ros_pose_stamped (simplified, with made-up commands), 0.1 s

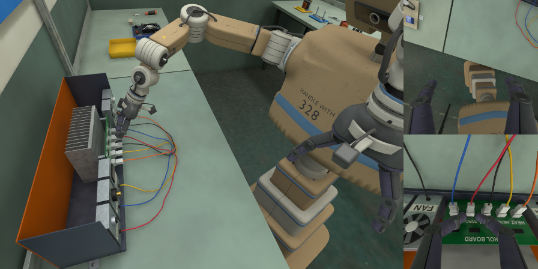R 573 -461 89, 51 -15 -85, 32 95 2, 15, tips 0 -16 145, 0 16 146. L 390 125 353, 0 0 -100, 0 -100 0, 126, tips 0 75 146, 0 -74 147. Base. Camera 672 146 646, -43 -55 -71, -81 59 4
right_pose: {position: {x: 0.5727, y: -0.4611, z: 0.0890}, orientation: {x: 0.157, y: 0.949, z: -0.032, w: 0.272}}
right_gripper: {position: 0.0154}
right_thumb: {thumb_x: 0.0000, thumb_y: -0.0156, thumb_z: 0.1451}
right_index: {index_x: 0.0000, index_y: 0.0164, index_z: 0.1461}
left_pose: {position: {x: 0.3901, y: 0.1254, z: 0.3528}, orientation: {x: -1.000, y: 0.000, z: 0.001, w: 0.001}}
left_gripper: {position: 0.1261}
left_thumb: {thumb_x: 0.0000, thumb_y: 0.0746, thumb_z: 0.1460}
left_index: {index_x: 0.0000, index_y: -0.0741, index_z: 0.1465}
base: {forward: 0.0000, left: 0.0000, turn_left: 0.000}

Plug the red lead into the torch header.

right_pose: {position: {x: 0.5486, y: -0.4525, z: 0.1172}, orientation: {x: 0.157, y: 0.949, z: -0.033, w: 0.271}}
right_gripper: {position: 0.0360}
right_thumb: {thumb_x: 0.0000, thumb_y: -0.0256, thumb_z: 0.1461}
right_index: {index_x: 0.0000, index_y: 0.0255, index_z: 0.1465}
left_pose: {position: {x: 0.3901, y: 0.1254, z: 0.3527}, orientation: {x: -1.000, y: 0.000, z: 0.001, w: 0.001}}
base: {forward: -0.0001, left: 0.0000, turn_left: 0.000}
